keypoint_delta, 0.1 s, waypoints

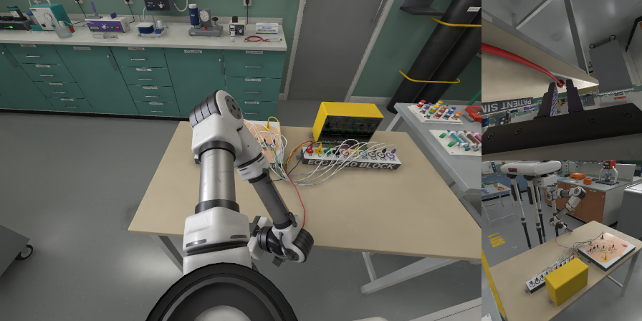R -19 631 261, -72 59 38, -46 1 -89, 17. Base. Camera 1466, 0 74 68, 100 0 0

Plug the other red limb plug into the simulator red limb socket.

R499503500494502485510501515 B500500500
